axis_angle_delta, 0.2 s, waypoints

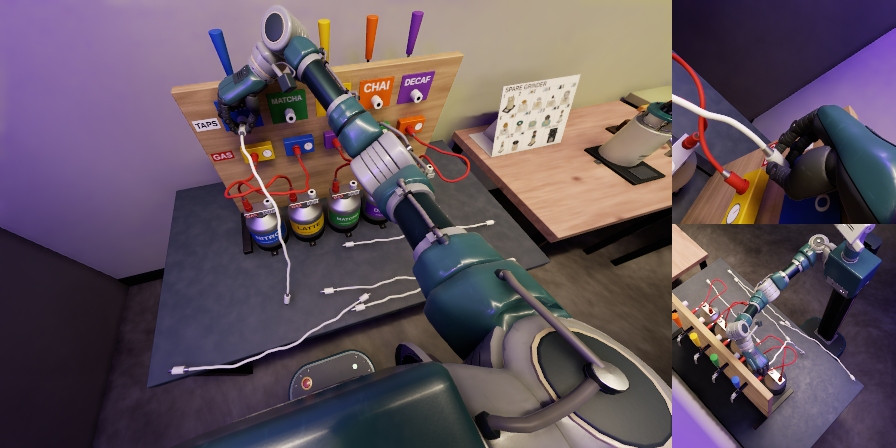R 675 60 394, 18 19 -97, -7 98 18, 9, tips 22 37 123, 22 64 126, 2 60 124, -10 43 55, -22 42 51. Base. Head -16 56. Camera 115 -20 721, 54 -16 -83, -28 -96 0

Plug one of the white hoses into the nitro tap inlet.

position: -0.4 0.0 -0.3; rotation: -0.59 0.22 0.78 0.1; thumb: 0.0 -0.1 0.0; index: 0.0 0.1 0.0; middle: 0.0 0.1 0.0; ring: 0.0 0.0 0.0; little: 0.0 0.0 0.0
base: 0.1 0.0 -0.1
